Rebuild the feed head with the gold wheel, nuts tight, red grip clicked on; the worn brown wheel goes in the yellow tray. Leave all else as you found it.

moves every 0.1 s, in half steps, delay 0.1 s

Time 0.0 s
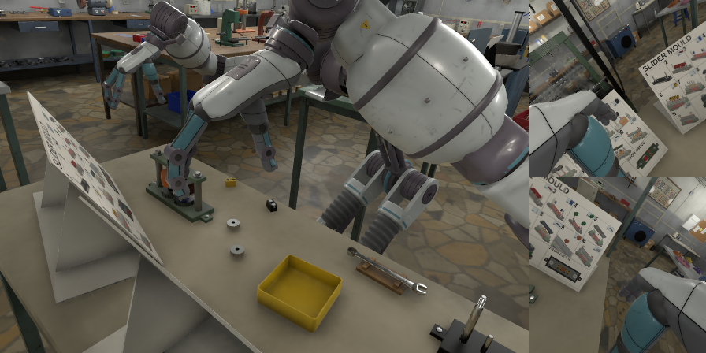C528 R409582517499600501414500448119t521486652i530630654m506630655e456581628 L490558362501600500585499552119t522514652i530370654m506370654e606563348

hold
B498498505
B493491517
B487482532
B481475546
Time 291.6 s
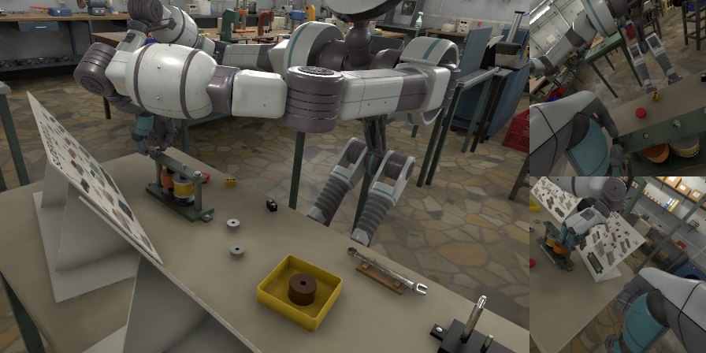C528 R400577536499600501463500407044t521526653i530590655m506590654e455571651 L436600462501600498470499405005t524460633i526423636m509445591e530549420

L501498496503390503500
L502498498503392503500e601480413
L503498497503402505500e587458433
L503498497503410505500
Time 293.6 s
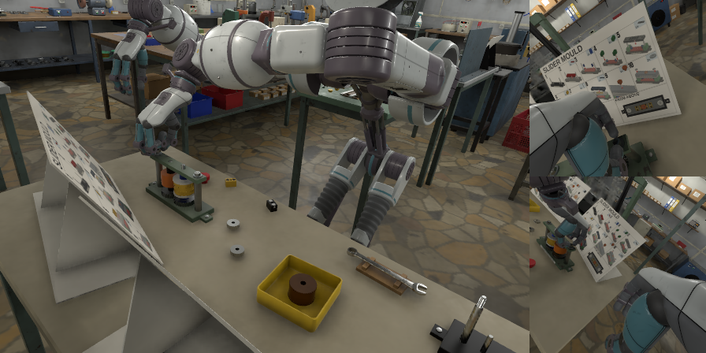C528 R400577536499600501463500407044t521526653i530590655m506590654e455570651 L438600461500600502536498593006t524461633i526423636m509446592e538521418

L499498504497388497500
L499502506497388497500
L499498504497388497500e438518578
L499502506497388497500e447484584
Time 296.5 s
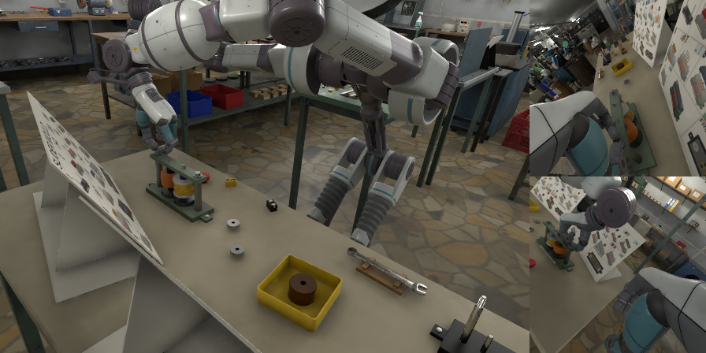C528 R400577536499600501463500407044t521526653i530590655m506590654e455571651 L438599463501600500420500560000t525456632i527428636m509446583e517509455

L502502498500610502500m500499497e545556383
L500502498500612502500e555568379
L499500496500612502500e561578381
L499500496500612502500m500499498
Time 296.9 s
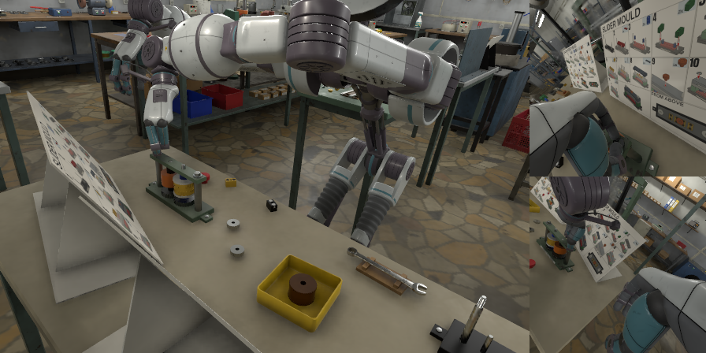C528 R400577535499600501463500407044t521526653i530590655m506590654e455571651 L438600462501600500499500600000t524456632i527428636m509445580e529524426

L499500496500612502500e581528404
L498500498500612502500
L497500497502610502500e588522416
L497502497502606502500
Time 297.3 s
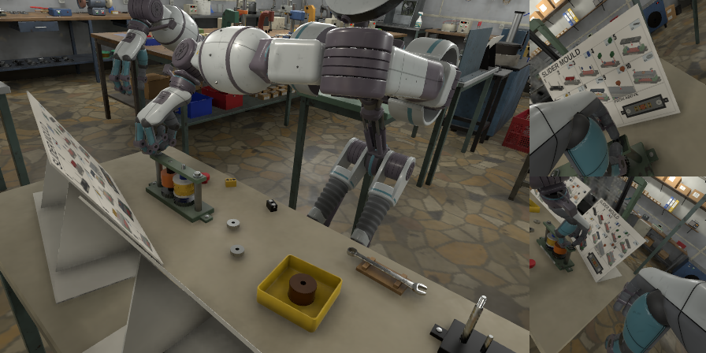C528 R400577535499600500463500407044t521526653i530590655m506590654e455571651 L438600461501600499572499569000t524456632i527428636m509444578e546528408

Re500498502 L498502498502600502500e575526440
L498502498504590501500
L498500498504582501500
L498502498504574501500e533530474
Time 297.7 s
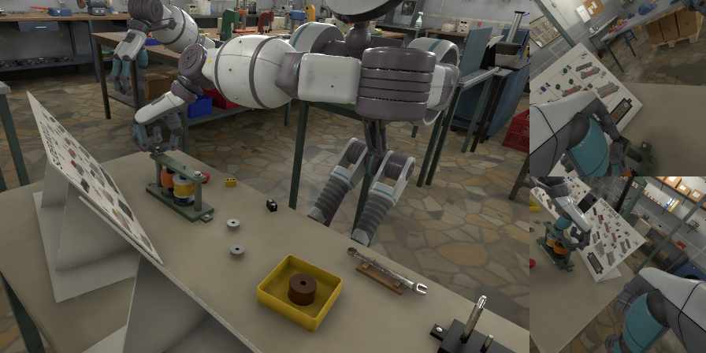C528 R400577536499600501463500407044t521526653i530590655m506590654e455570651 L437600461501600499600499508000t524456632i527428636m509444578e558534398

L498502500502566502500
L498502500502560502500
L498502500502560500500
L498502500504560499500
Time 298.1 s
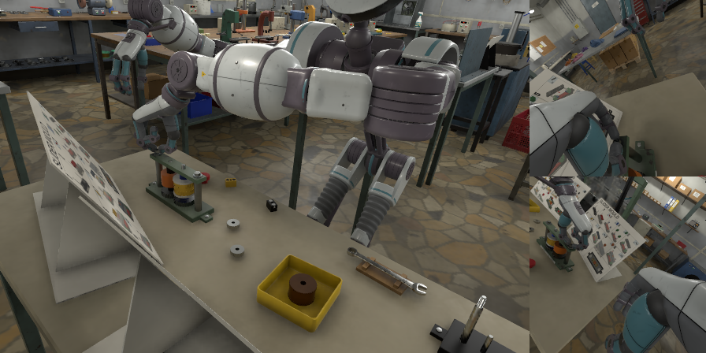C528 R400577536499600501463500407044t521526653i530590655m506590654e455570652 L437600461500600499595500468000t525456632i527428636m509444578e560539396

L498502500504564499500
L498502500502570500500
L498502502500574500500e460548523
L498502502500580498500
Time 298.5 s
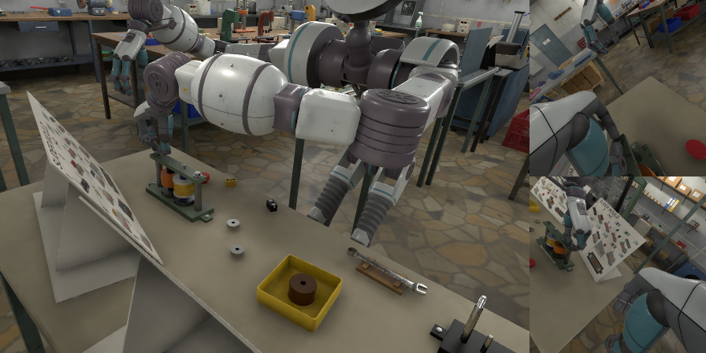C528 R400577536499600501463500407044t521526653i530590655m506590654e455570652 L436600461500600500568500427000t525456632i527428636m509444578e556550398

L498502502502588498500e428522551
L498502502502598498500e415506567
L499502504500606498500
L501502504497610497500e397496597
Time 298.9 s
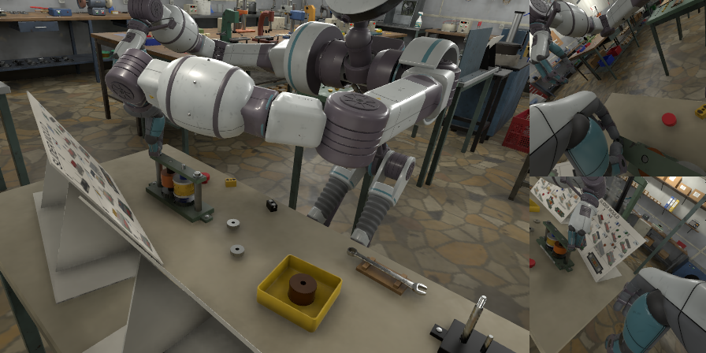C528 R400577536499600501463501407044t521526653i530590655m506590654e455570651 L436600462499600501497501400000t525456632i527428636m509444578e538556412

L501504504497612497500e404470602
L501502504497610497500e416450601
L503502503497598497500
L500502502497558497500
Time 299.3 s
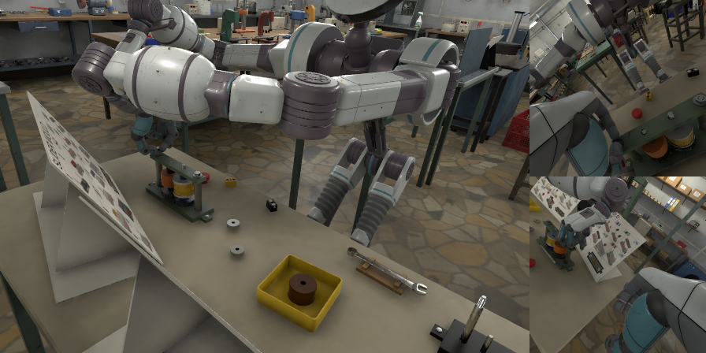C528 R400577536499600501463501407044t521526653i530590655m506590654e455570651 L436600463499600502433500426000t525456632i527428636m509444578e525551426

L500502500495520497500
hold
hold
L500502500500500498500t500497499i501505497e500492502
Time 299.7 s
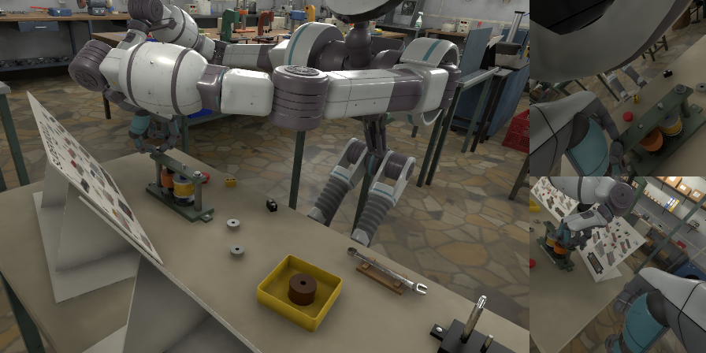C528 R400577535499600501463500407044t521526653i530590655m506590654e455570651 L437600463500600501422500438000t525456632i527428636m509444578e520549433

Lt500499500i500501499e500486502
L500500498t500501500i500499500
hold
L500502500t500501500i500499500
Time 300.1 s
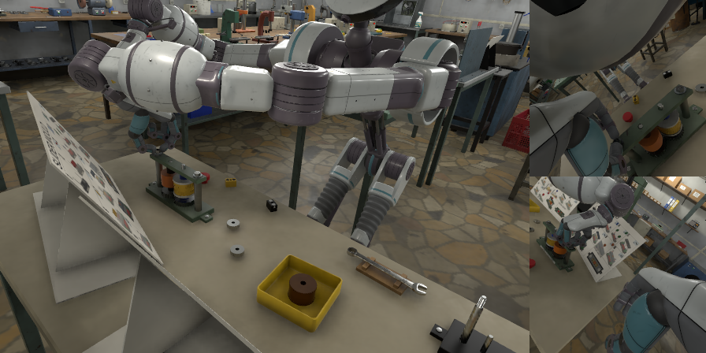C528 R400577536499600501463500407044t521526653i530590655m506590654e455570651 L437600463500600501422501438000t524457632i527427636m509444578e520547434

Lt500502500i500499500
Lt500504500i499497500
hold
Lt500501500i500498500m500500501
Lt500500501i500499500m500501507
